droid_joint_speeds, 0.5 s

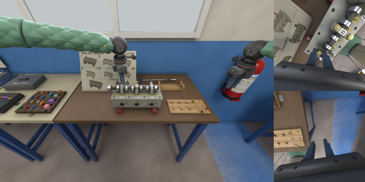R joints -23 115 13 110 108 -71 17, 653 -563 152, 0 0 -100, 14 -99 0, 28. L joints 113 37 -110 113 -76 77 0, 691 87 164, 0 0 -100, -95 -32 0, 21. Torso joints 562. Base. Head 0 39. Camera 147 -3 531, 77 0 -64, 0 -100 0

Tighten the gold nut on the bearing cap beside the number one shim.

[0.00, 0.00, 0.00, 0.00, 0.00, 0.00, 0.00, 0.75, 0.13, -0.04, -0.16, 0.00, 0.07, -0.11, 1.99, 0.81, 0.001, 0.000, 0.000, 0.000, 0.00, 0.00]
